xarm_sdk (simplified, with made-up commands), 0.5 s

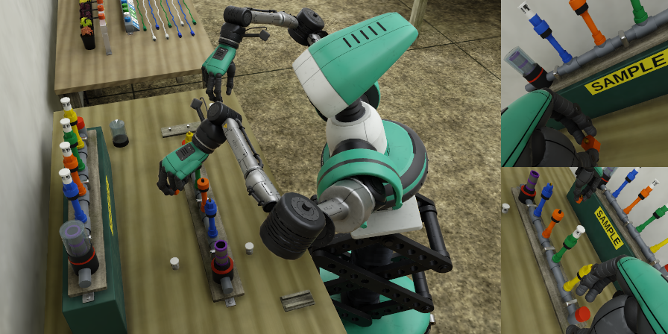R 455 -145 234, -1 5 -100, 49 87 4, 36, tips 15 21 125, 24 72 125, 6 72 125, -10 40 66, -22 39 60. L 535 197 189, 16 2 -99, -80 -58 -14, 11, tips 15 -33 124, 24 -60 126, 6 -59 125, -10 -43 56, -22 -42 51. Base. Camera 284 1020 1001, 6 -74 -67, -100 -7 -1
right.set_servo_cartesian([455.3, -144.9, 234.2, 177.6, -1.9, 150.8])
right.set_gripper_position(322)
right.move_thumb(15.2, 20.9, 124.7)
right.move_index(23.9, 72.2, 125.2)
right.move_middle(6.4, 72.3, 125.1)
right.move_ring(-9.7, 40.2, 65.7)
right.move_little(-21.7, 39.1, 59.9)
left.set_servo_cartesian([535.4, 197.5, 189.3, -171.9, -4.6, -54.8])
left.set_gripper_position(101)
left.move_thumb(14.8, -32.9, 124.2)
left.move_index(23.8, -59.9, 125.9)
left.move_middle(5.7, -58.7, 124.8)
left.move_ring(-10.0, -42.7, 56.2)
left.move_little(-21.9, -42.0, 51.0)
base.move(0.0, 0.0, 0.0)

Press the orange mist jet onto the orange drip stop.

right.set_servo_cartesian([455.4, -144.9, 234.0, 177.6, -1.9, 150.8])
right.set_gripper_position(326)
right.move_thumb(15.3, 20.6, 124.1)
right.move_middle(6.3, 72.3, 125.1)
right.move_little(-21.5, 39.1, 60.0)
left.set_servo_cartesian([488.8, 145.8, 209.6, -171.1, -4.0, -74.8])
left.set_gripper_position(3)
left.move_thumb(17.8, -50.2, 118.3)
left.move_index(21.6, -48.6, 121.8)
left.move_middle(5.6, -52.2, 121.8)
left.move_ring(-10.2, -42.2, 56.4)
left.move_little(-21.4, -41.6, 51.0)
